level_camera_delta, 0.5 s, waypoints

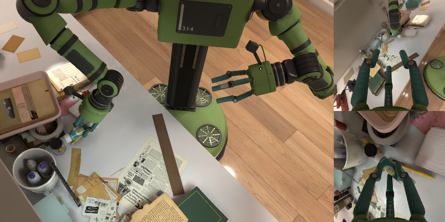R -225 963 506, -49 84 -22, -16 17 97, 33. L 182 719 514, -92 37 -8, -6 5 100, 53. Camera 1024, 5 85 52, 100 -6 0

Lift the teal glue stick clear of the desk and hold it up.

R548440525507511462467 L447493535481508483500
